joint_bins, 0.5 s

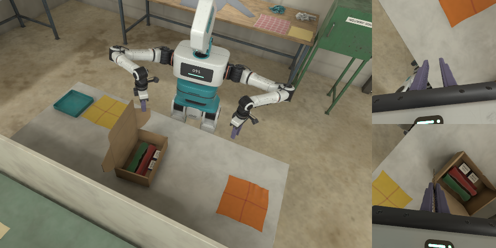R joints 110 50 -91 106 -74 100 -67, 427 -231 276, 0 0 -100, 83 56 0, 6. L joints 109 70 -96 116 -79 97 112, 387 323 227, 0 0 -100, 91 -42 0, 30. Torso joints 401. Base. Camera 1344 238 1327, -64 -14 -75, -30 95 7

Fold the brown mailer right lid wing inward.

128 118 125 115 127 127 186 15 128 128 128 128 128 128 128 59 128 128 128 128
